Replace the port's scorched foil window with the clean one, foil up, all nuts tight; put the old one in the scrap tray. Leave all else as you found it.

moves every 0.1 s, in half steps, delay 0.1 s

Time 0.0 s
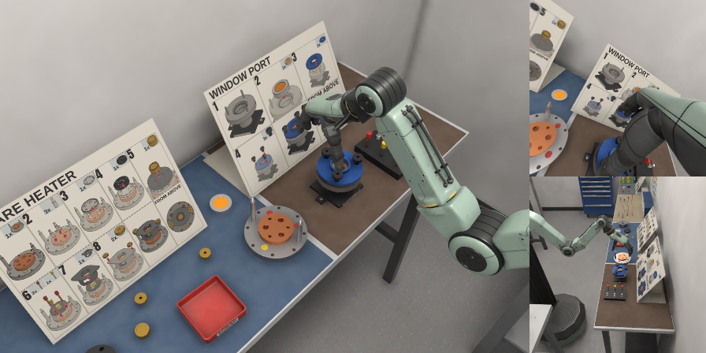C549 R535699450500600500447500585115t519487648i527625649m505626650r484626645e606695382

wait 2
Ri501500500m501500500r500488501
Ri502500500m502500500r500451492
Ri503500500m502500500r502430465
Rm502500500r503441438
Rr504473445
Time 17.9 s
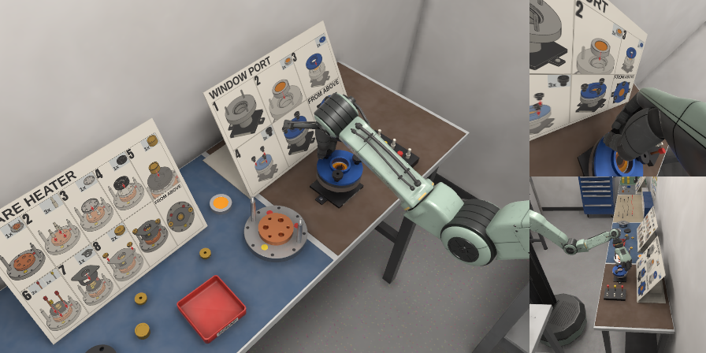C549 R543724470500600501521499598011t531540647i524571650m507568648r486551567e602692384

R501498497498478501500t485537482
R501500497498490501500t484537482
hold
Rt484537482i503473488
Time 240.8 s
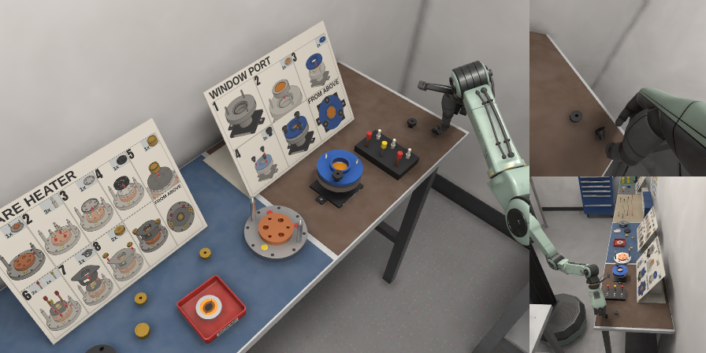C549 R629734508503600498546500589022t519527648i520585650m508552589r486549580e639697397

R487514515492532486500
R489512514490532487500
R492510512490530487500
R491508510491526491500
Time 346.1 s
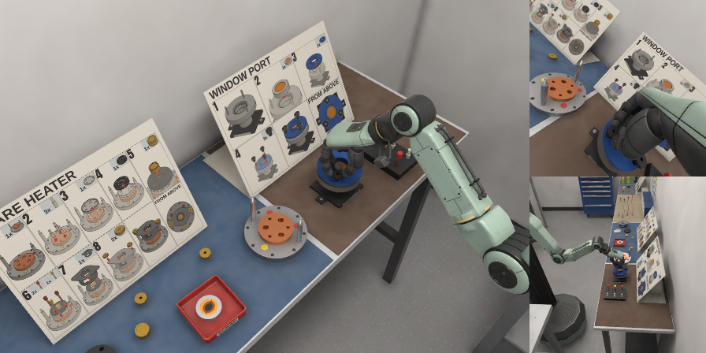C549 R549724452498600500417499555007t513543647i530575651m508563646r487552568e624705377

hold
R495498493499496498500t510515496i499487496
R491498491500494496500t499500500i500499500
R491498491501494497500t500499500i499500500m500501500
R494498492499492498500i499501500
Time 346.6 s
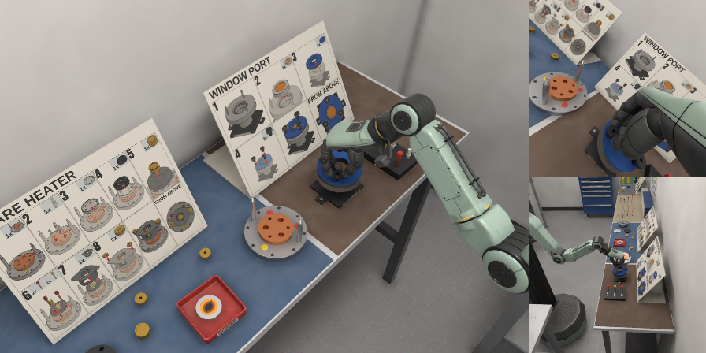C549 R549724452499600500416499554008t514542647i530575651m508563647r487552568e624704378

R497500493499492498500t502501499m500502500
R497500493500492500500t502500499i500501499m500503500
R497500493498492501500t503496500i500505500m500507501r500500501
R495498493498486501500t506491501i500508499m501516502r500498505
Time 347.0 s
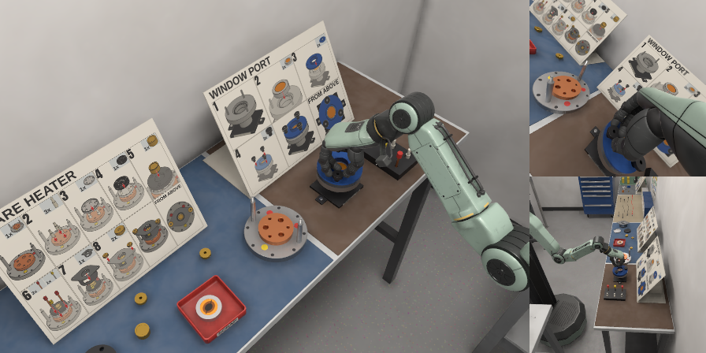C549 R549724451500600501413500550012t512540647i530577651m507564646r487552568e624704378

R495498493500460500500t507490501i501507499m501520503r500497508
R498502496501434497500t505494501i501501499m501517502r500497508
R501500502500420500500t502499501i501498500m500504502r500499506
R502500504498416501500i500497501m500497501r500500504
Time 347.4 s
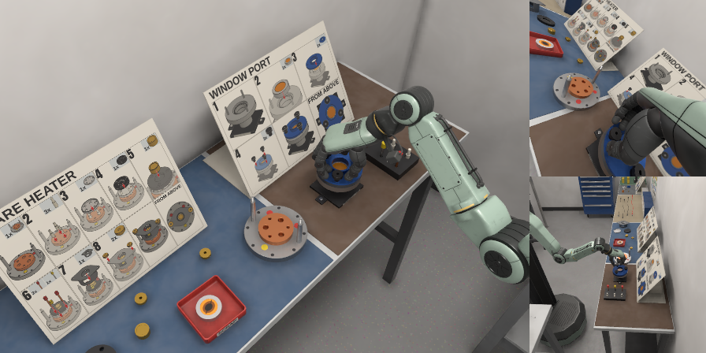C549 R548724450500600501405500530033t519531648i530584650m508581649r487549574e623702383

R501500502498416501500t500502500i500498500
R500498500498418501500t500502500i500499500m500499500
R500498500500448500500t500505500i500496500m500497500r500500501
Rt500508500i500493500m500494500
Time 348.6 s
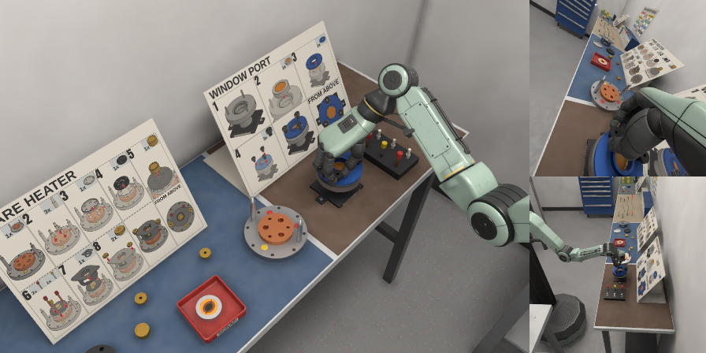C549 R548724450500600500404500471015t518538648i531573650m508572649r487549576e619694395

R498498501503560501500r500500497
R498498501503556501500t510534486i496484494r500500497
R498498501500556500500t512537484i495482493m499483492r500501497
R498498501500556500500t515541480i494480491m499480490r500501497
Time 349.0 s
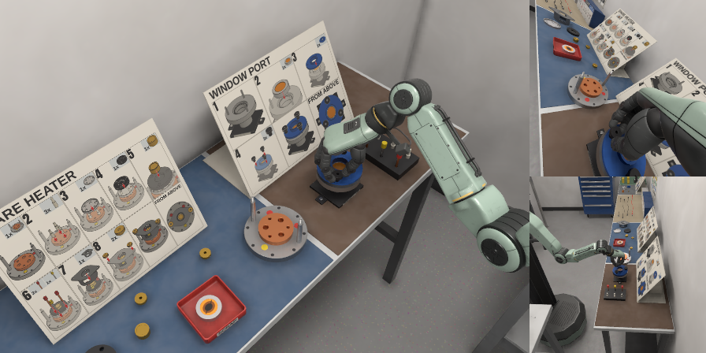C549 R548724450500600500400500510012t513540647i533571649m508572649r487549573e623701385

R499498503502552499500t516543479i494479491m499479490r500501497
R499498503502546499500t517543479r500501497
R499498503502530499500t518543479
hold
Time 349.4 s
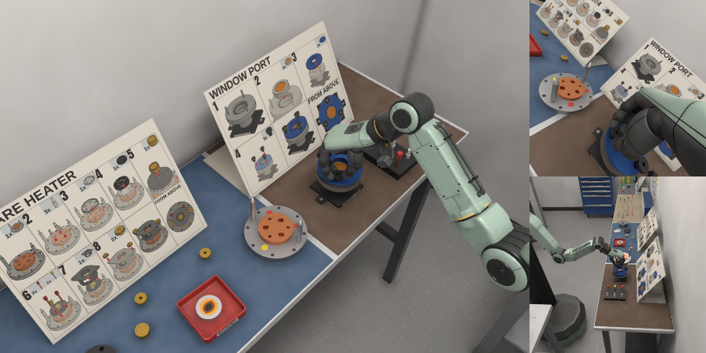C549 R548724450500600499414500551012t511540647i532571649m507572649r487550569e624704378

R500498504t520544478r500501499
hold
R500500500500500500500
hold
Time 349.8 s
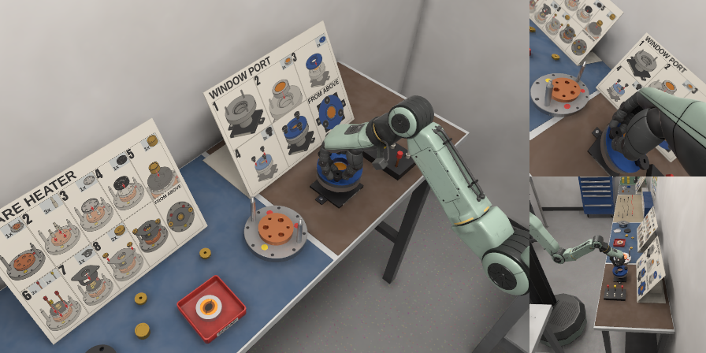C549 R548724450500600500416500555012t512540647i532571649m507572649r487551567e624705377

Rt521544478i495478490
hold
R500500500500500500500
hold
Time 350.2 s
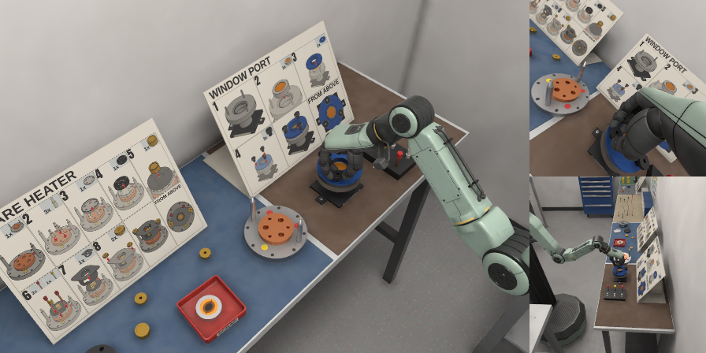C549 R548724450499600500416500554012t513540648i531572650m507572649r487551567e624705377

Rt521544478i496476490m500480490
hold
hold
hold
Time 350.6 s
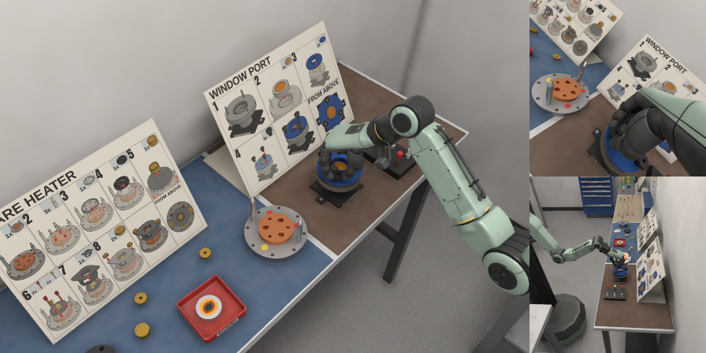C549 R548724450499600500416499554012t515540648i533572650m508572649r487551567e624705377

Rt520544477i493475489
Rt515532487i495482493m499485493
Rt505510497i500494498m500495498
Rt498501499i504497499m500502500
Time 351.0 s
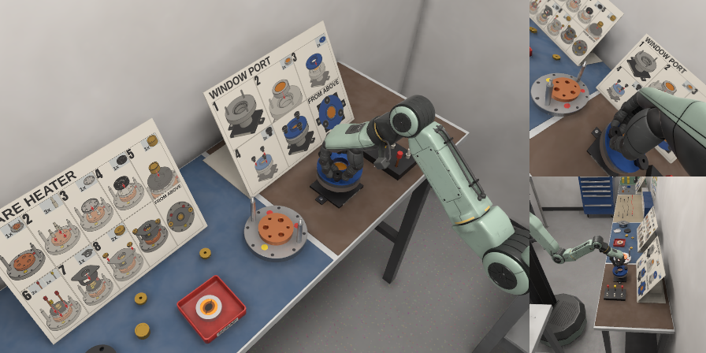C549 R548724450499600500416499554014t517539648i528575651m508571649r487551567e624705377

Rt498500499i501498499
Rt499500500i501499499m500502500
Ri501500499
Rt501498500i501503500m500504500
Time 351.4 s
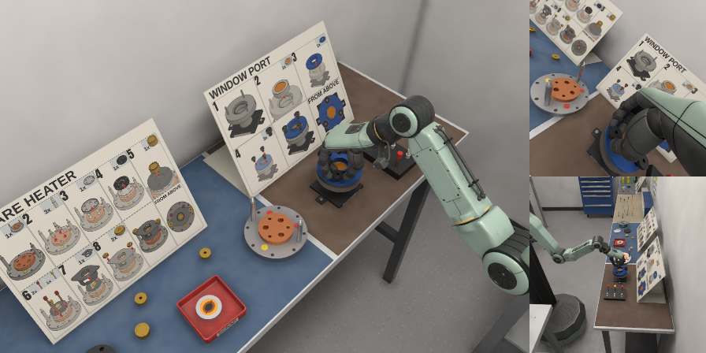C549 R548724450499600500416499554018t514537648i533574650m508574649r487551567e624705377

Rt503494500i499507500m500508500r500498504
Rt505490500i498509500m500513500r500497507
Rt504492500m500510500r500497508
Rt502497500m500503500r500499507
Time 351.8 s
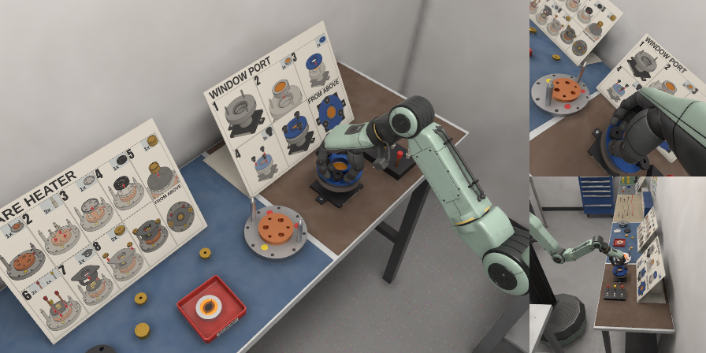C549 R548724450499600500416499554030t517532648i532580650m508582649r487549571e624705377

Rm500498501r500500505
R500496500500502500500t501501501i499500501m500497501r500500504
R499480503501508497500r500500502
R501466508501514497500i499500500m500499500
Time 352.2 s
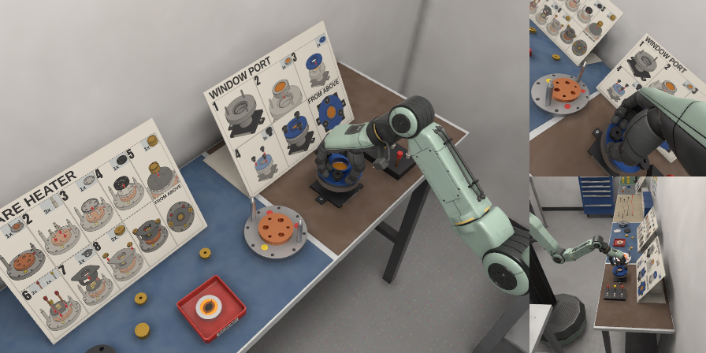C549 R548724450499600500416500555037t519528648i531584650m508585650r487548578e624705377

R515464520500524500500
R534474533500530500500
R545486543500534500500
R548498549500534500500
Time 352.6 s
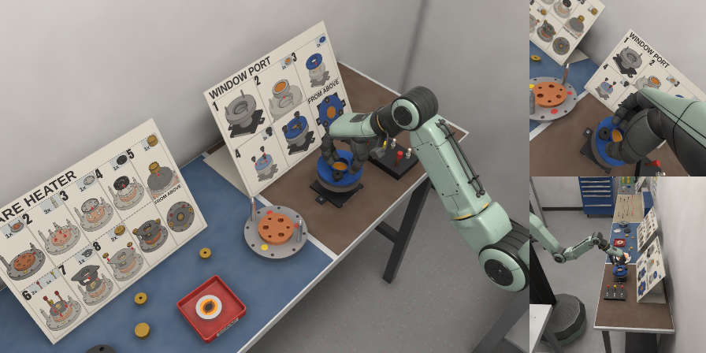C549 R552717454500600500427500568036t520529649i530584650m508584650r487548579e623704379

R542514545500534500500
R532526534502530499500
R519528518502516499500
R506524504
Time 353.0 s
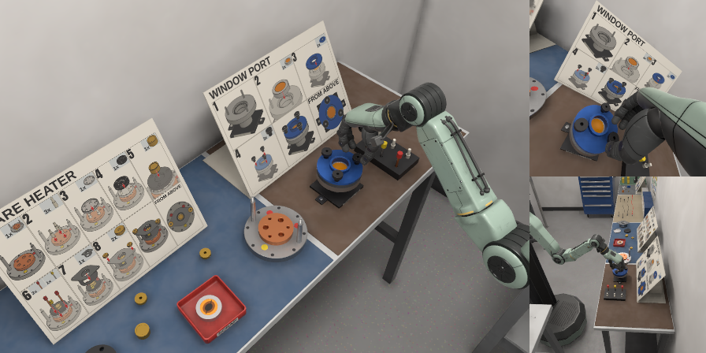C549 R561719463499600500446500584036t520529649i530584650m508584650r487548579e625704379

R499514498
R497506499
hold
R500500500
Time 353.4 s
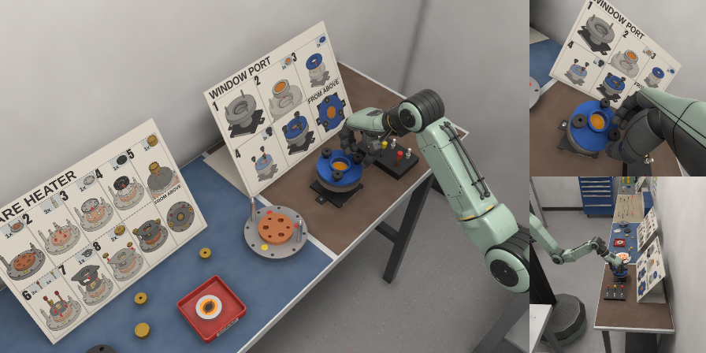C549 R561723464500600500447500585036t520529649i530584650m508584650r487548579e626705378

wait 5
R501500502
hold
hold
Rt500501500m500499500
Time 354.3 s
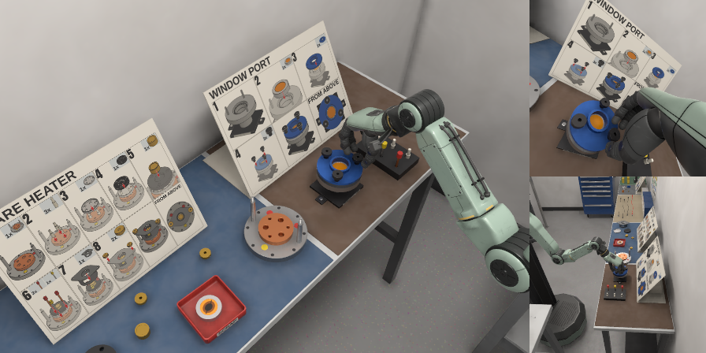C549 R562723464500600500447500585036t520529649i530584650m508584650r487548579e626705378

R499502498
R498504496t501509498i500496499m500496498r500500499
R499504498t500502500i500499500m500498500r500500501
R500502500500502500500t500502500i500496500m500497500
Rt499502501i500494501m500495501r500500501
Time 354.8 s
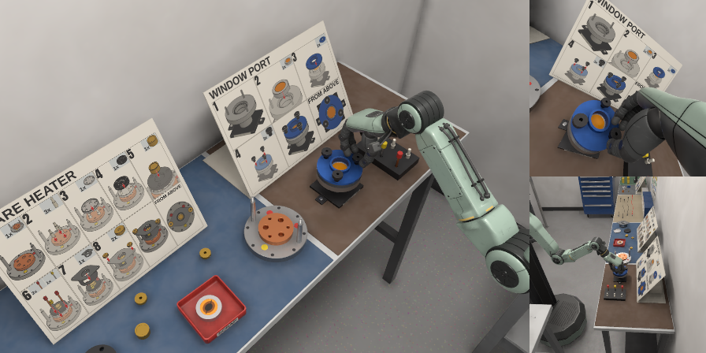C549 R561724464500600500447500585029t520533648i530582649m508581649r487548579e626705378

R500500500500504500500t500507500i500491500m500492500
R500500500500504500500t500510500i500490500m500490500
R500500500500504500500t501507498i500498499m500498499r500500499
R500500500500506500500t502521492i499494496m499493495r500500497
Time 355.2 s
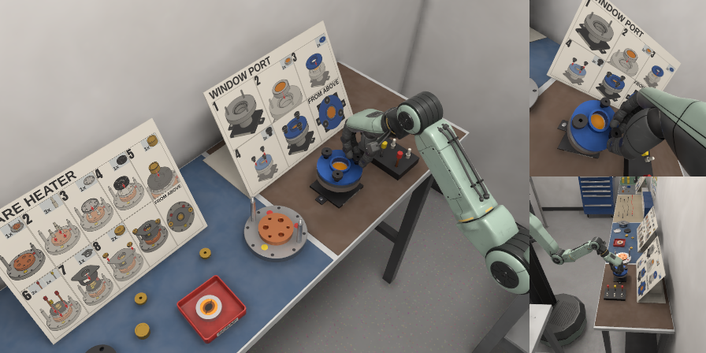C549 R561724464500600500450500586018t520536650i531573650m508574651r487548580e626705377

R500500500500508500500t504537483i497486493m499486491r500500496
R499498503500522500500t505542479i497481492m499482490r500500496
R499496503500538500500t506540480i497482493r500500496
R499496503502552499500t507541480i497480493m499480491r500500497
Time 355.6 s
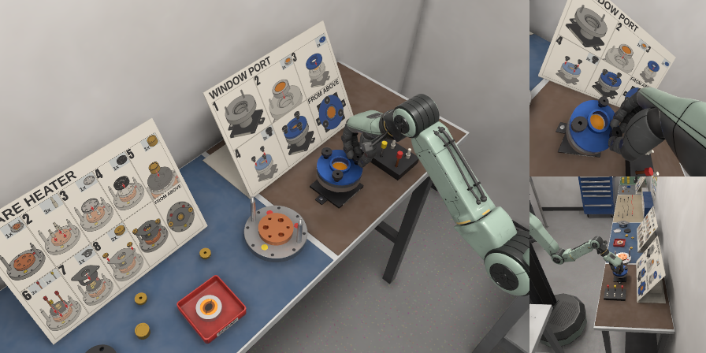C549 R562724463500600500458500591015t519539648i530573648m508574648r487548576e625705377

R500496504502562499500i497481493r500500497
R502496504500562500500m498478490r500501497
R503498503500558500500t514542480i497484493m497477489r500501497
R503498503499556498500
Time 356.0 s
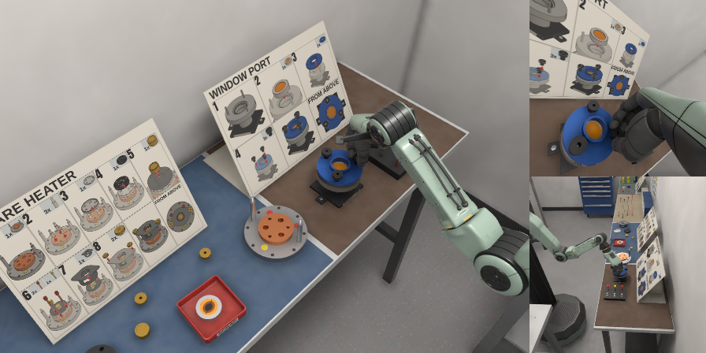C549 R561724463499600500503500600013t510540647i531569648m509575649r487549571e619704376

R503496503499556498500t519541481r500501497
R506496504499554498500
R508496503499548498500
R509496500499530498500t519541480i497488495m500475488r500502499
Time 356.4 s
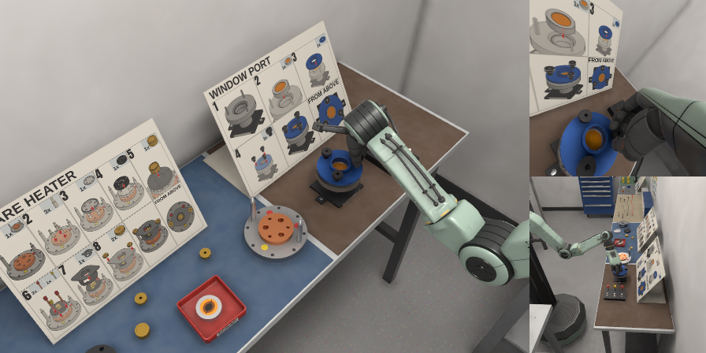C549 R560724464499600500541500591012t511541647i531567647m507576650r487550568e612699379

hold
Rt520541480m499475487
hold
R502498499500500500500t521541479i496487494m497474486
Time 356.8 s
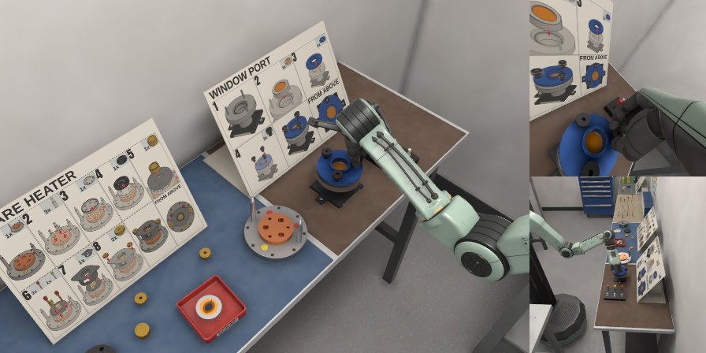C549 R560724464500600500548500588012t512541647i532567648m509577650r487552567e609697380

hold
hold
Rt512539481i496482493m507479490
hold
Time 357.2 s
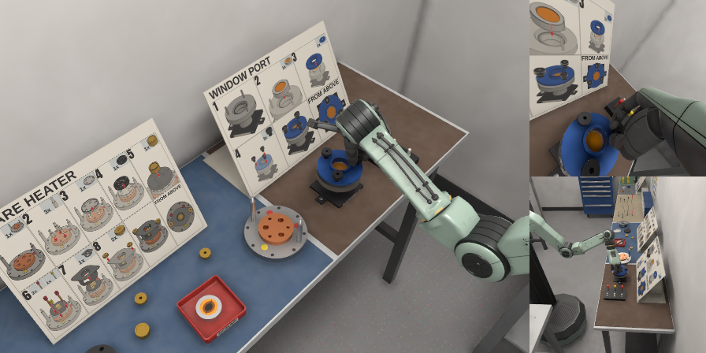C549 R560724463500600500547500588008t520544646i531569648m500573648r487552567e609697380

R501500502500500500500i495481492m506477489
Rt510538481m503474487
hold
R501502502m503475488
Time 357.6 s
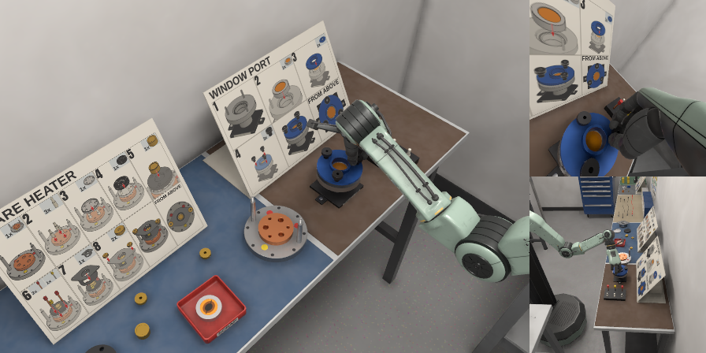C549 R560724463501600500546499589010t521544647i531569649m506577650r487552567e609697380

Rm498469484
hold
Ri497483492m500469483
hold
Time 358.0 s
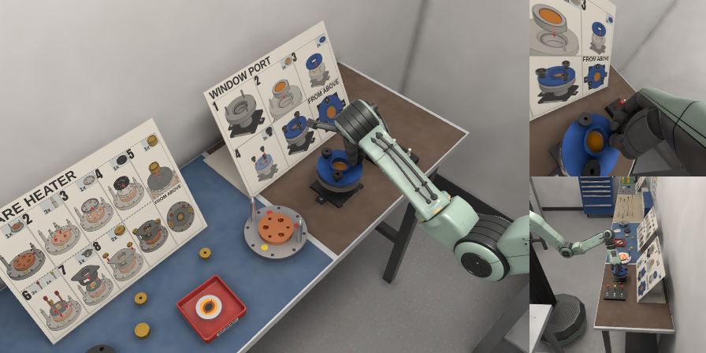C549 R560724464501600501546499589010t518543647i529568648m505578651r487552567e609697380

R506502499t508523491i499490496m500482492
R511500500t500503499i500499499m498497499
R513500501t499500500i500501500m498500500
R512500501498498501500m499501500
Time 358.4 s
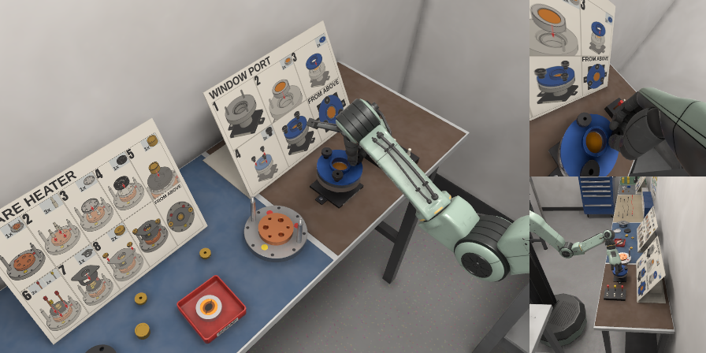C549 R560724464500600500546499589013t518541647i530569648m507578651r487552567e609697380

R511500500498496501500t500501499i499501500m499501500
R511500500500494500500t500502499m499501500
R508502499500494500500t499499499i499503500m499504500
R506502499500494500500t498493499i499509500m500507499r500498505
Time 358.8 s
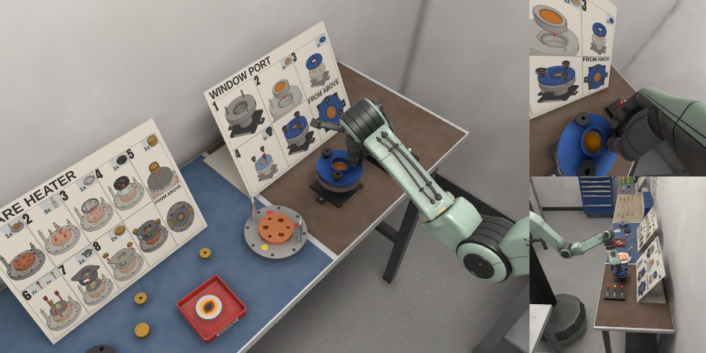C549 R561724464500600500542500591019t520537648i530572649m506580651r487552567e610698380

R504500500500494500500t498490500i500513500m502507499r500499506
R502500499500492500500t499490500i501512500m502503499r500499506
R500500500500492500500t500496501i501504501m502500500r500499506
R500502500500492500500t501500501m501498500r500499505
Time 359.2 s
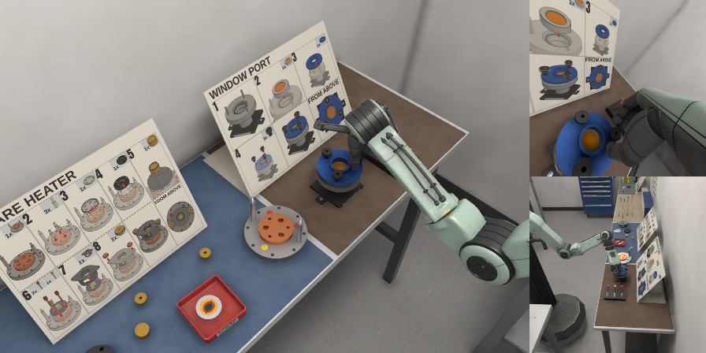C549 R562724464500600500538500593039t518527648i530585649m507586650r487550574e612699379

R500500500500492500500m501498500r500498505
R500500500500494500500r500499503
R502500499500494500500
R502500499500494500500
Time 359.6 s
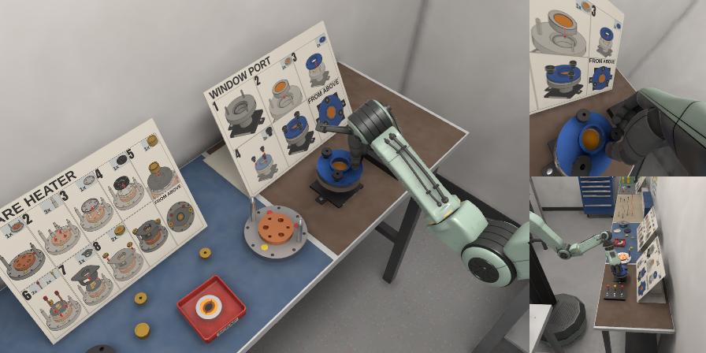C549 R561724464500600500533500594037t519528649i530584650m508584650r487548580e613700379

R500500500500480500500
R498500501500452500500
R500500500498432501500
R502500499498426501500
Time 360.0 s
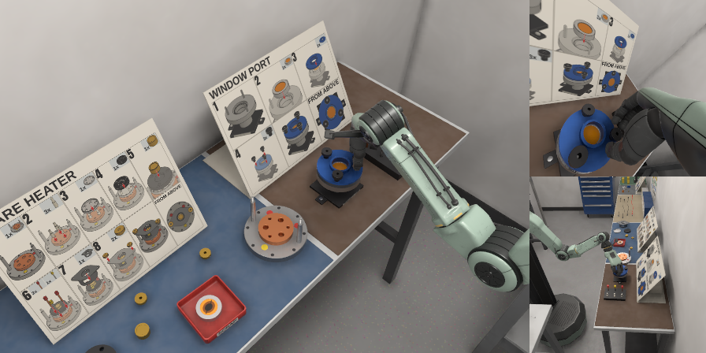C549 R561724464500600500508500600037t519528649i530584650m508584650r487548580e616702377

R502500499501426502500
R500500500501426502500
R500500500501440502500t500503500i500497500m500496500
Rt500507500i500493500m500493500
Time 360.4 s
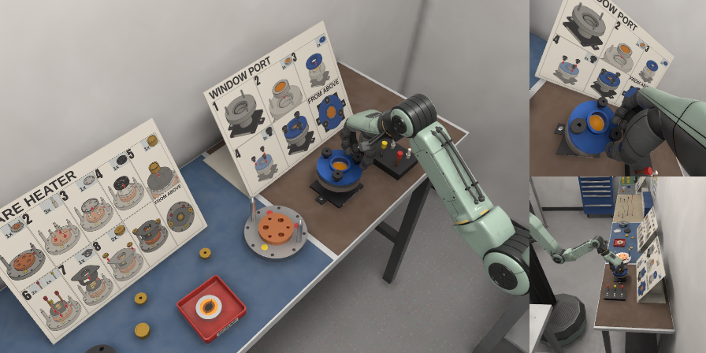C549 R561724464501600500455500589036t519528649i530584650m508584650r487548580e624705377

Rt500510500i500490500m500490500
R500500500498504501500t500511500i500489500m500489500
R500500500500506500500t500501500i500494500m500494500
R500500500500506500500t500501499i500499499m500498499
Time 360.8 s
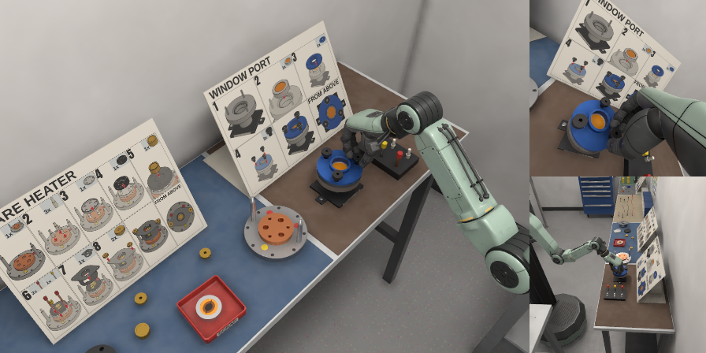C549 R561724464500600500450500587019t519535650i531573651m509574651r487548580e626705378

R500500500500512500500t502518495i499493497m499492496r500500498
R500500500500528500500t504535487i498485494m499484492r500500496
R500498500500544500500t506547477i496478491m498478488
R498498501500552500500i496478491r500500496
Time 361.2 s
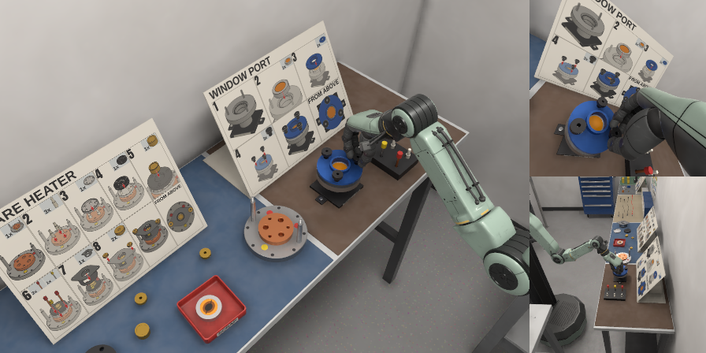C549 R562724464500600500464500593015t519538648i531572649m508573650r487548577e625705377

R499498503500552500500t508545478i496478491m499478489r500500497
R501498502501548497500r500500497
R501498502501546497500t513544478m499477488r500501497
R500498500500546500500
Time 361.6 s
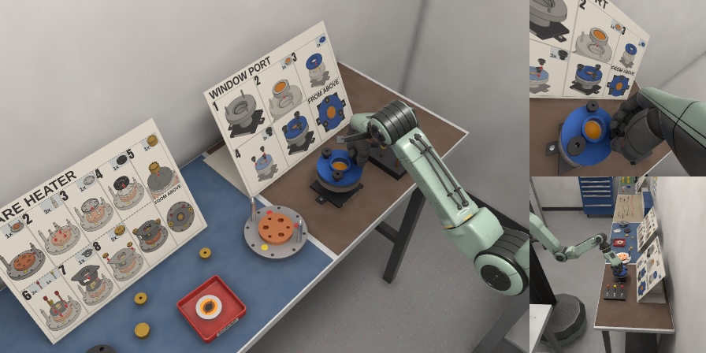C549 R561724464500600500501500600014t513539648i531569649m512574650r487548573e620704376

R502498499500538500500t516544479i496482492r500501497
R503498501499520498500t519542480i496483493m498476488r500501497
hold
Rt521542480i496482492r500501498
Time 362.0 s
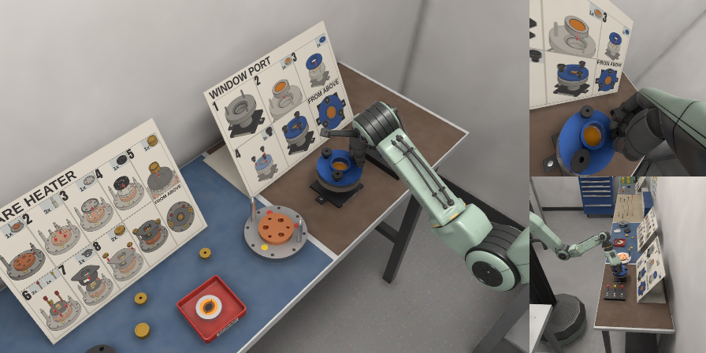C549 R561724464500600500523500597012t509540647i531569649m510574650r487550569e615701377

Rt521541481i496482492r499501498
Rt511525492i497488496m496487494r500501500
Rt498503499i499498499m499500500r500499501
Rt497500499i499499499m500502500
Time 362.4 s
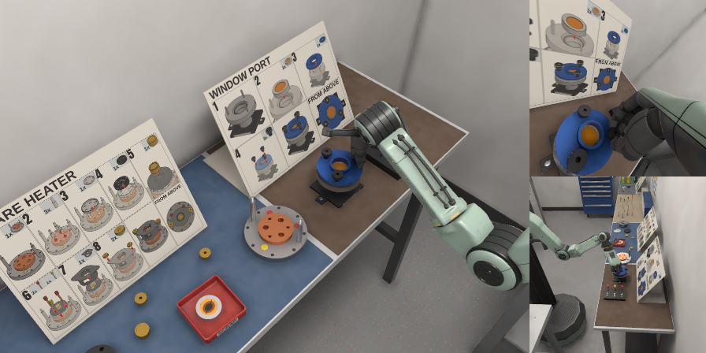C549 R562724464500600500523500597014t513539648i532571650m511572649r486551568e615701378

Rt498500499i500499499m501502500
Ri499500500m500502500
Rt501500500
Rt501497500i500504500m500505500
Rt506493501i500509500m499508500r500499505
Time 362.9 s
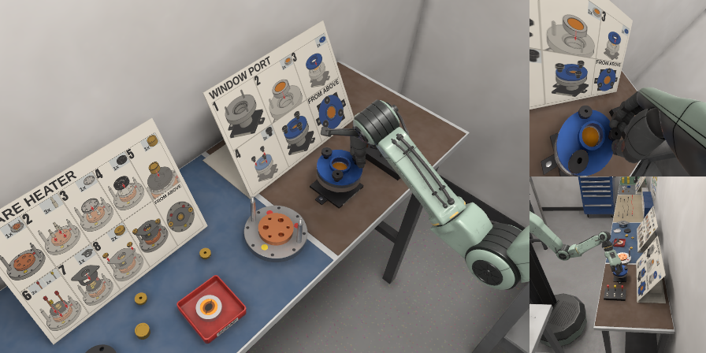C549 R562724464500600500523500597018t510537647i532573650m511576650r487550569e615701378

Rt508490501i499513500m498511500r500499507
Rt507494501i499508500m497505500r500499507
Rm498501500r500500506
Rt502501500m499498500r500500504
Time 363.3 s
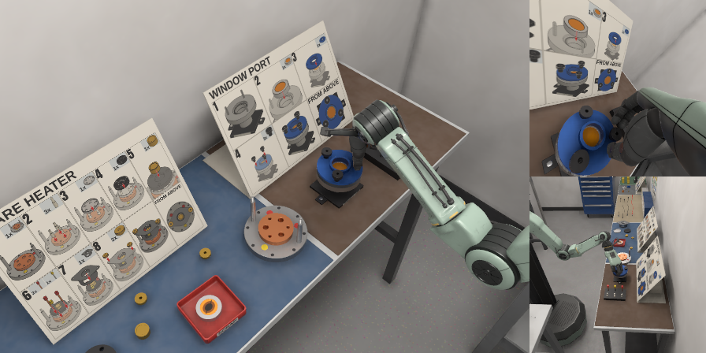C549 R561724464500600500523500597038t517528648i531584650m509586650r487549575e615701378

R500492500
R500474500500498500500
R503456497500490500500t501496500i500503500m500504500
R509444490500476500500t500493500i500507500m500507500
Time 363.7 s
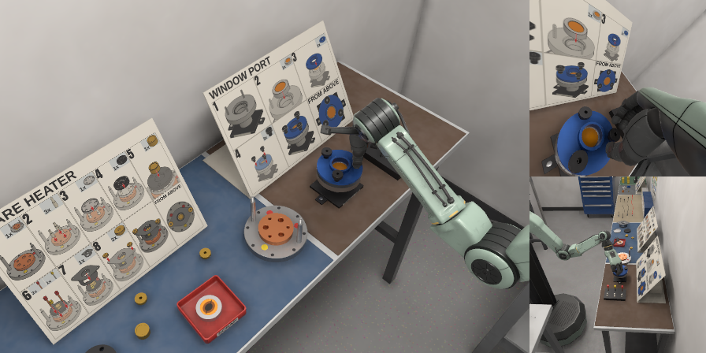C549 R561721464500600500522500597036t519528648i531584650m509584650r487549579e614701378

R516442482500466500500t500490500i500510500m500510500
R525444473498464501500t500489500i500511500m500511500
R528454468498464501500t500489500i500510500m500510500
R522468475500466500500
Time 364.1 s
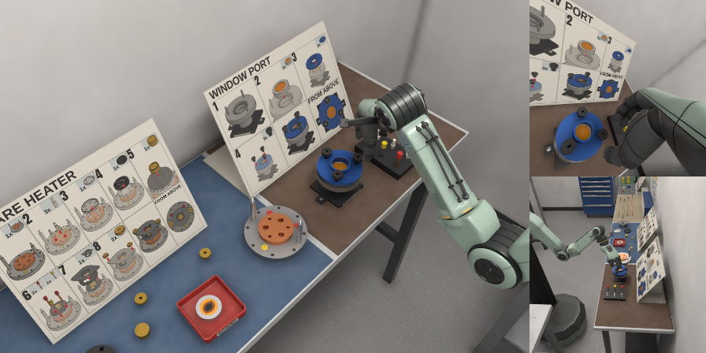C549 R565709460500600500500500600056t519519648i531594650m509594650r487549579e617702378

R512480484500474500500
R508490492497486499500
R504496498497494499500
hold
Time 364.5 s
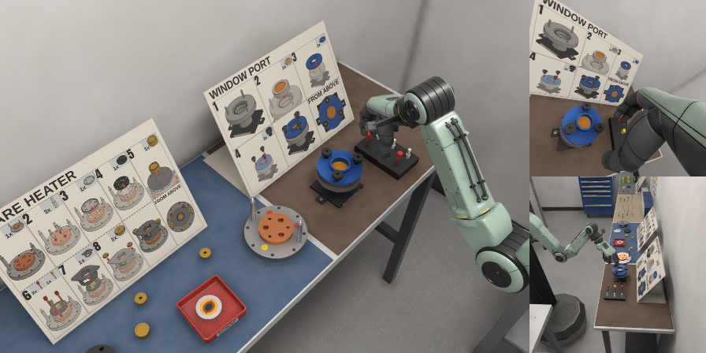C549 R568704456500600500481500598070t519511648i531600650m509600650r487549579e620703378

hold
hold
hold
hold
